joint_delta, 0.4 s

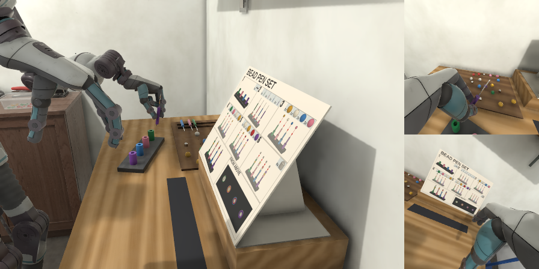R joints 67 85 -75 136 -135 60 -118, 489 -348 287, 0 0 -100, 100 0 0, 119, tips 21 -14 152, 30 130 154, 6 130 155. L joints -1 37 -12 127 9 -66 83, 537 243 138, 31 -44 -84, -79 -61 3, 0, tips 22 -45 153, 24 -71 155, 8 -56 78. Torso joints 565. Base. Camera 720 -845 482, -1 93 -37, 100 1 -1

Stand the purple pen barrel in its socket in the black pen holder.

R499498499498500501499500t500500500i500500500 L340339512532307692616500t501488497i502511497m500500500 T501 B500500500
